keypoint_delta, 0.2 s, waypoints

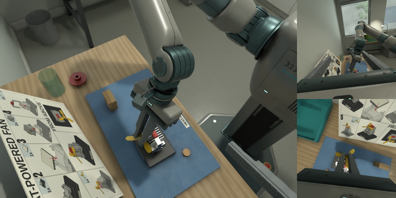R -19 575 227, -28 93 -25, -65 1 76, 14. L 81 329 66, -58 13 81, 81 -1 58, 128. Camera 724, 0 85 52, 100 0 0

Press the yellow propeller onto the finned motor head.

R501510500489500510507499489 L500500500499501500499500500
